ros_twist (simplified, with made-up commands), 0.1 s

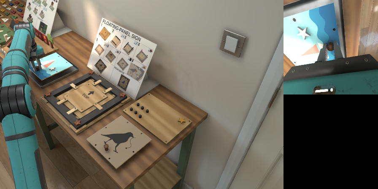R 995 -114 856, 0 0 -100, -35 94 0, 19. Base. Camera -246 -197 1642, 68 -31 -67, -41 -91 0

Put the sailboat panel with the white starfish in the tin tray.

twist: {linear: {x: 0.001, y: 0.000, z: -0.073}, angular: {x: 0.00, y: 0.00, z: 0.00}}
gripper: {position: 0.000}
cmd_vel: {linear: {x: 0.000, y: 0.000}, angular: {z: 0.00}}
